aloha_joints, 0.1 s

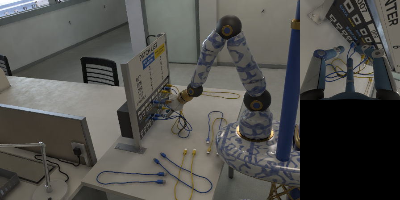R joints -2 15 -1 144 19 -29 52, 520 -32 184, 74 -15 -66, 15 -92 37, 34, tips 0 -25 146, 22 12 146, -22 13 147. Torso joints 563. Base. Camera -5 1121 938, 41 -78 -47, -91 -40 -12
[-0.040, 0.266, -0.026, 2.508, 0.326, -0.498, 0.909, 0.24, 0.000, -0.025, 0.146, 0.022, 0.012, 0.146, -0.022, 0.013, 0.147, 0.563, 0.000, 0.000, 0.000]

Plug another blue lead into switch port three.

[-0.325, 0.384, -0.003, 2.486, 0.822, -0.642, 0.796, 0.24, 0.000, -0.025, 0.146, 0.021, 0.013, 0.146, -0.022, 0.013, 0.147, 0.563, 0.000, 0.000, 0.000]
